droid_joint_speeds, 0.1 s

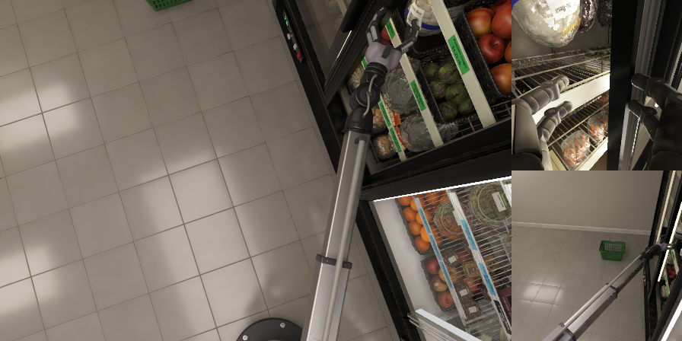R joints 76 312 316 -90 -12 0, 318 -1323 1219, 3 -100 0, 100 3 0, 73, tips 19 -40 147, 18 49 147, -18 48 146, -18 -40 147. Torso joints 889. Camera 433 -648 2219, 6 -12 -99, -90 -44 0

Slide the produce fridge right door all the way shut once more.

[0.03, -0.011, -0.011, 0.00, 0.03, 0.00, 0.53, 0.000, 0.000, 0.000, 0.000, -0.014, -0.006, 0.000, -0.014, -0.006, 0.000, 0.000, 0.000, 0.000]
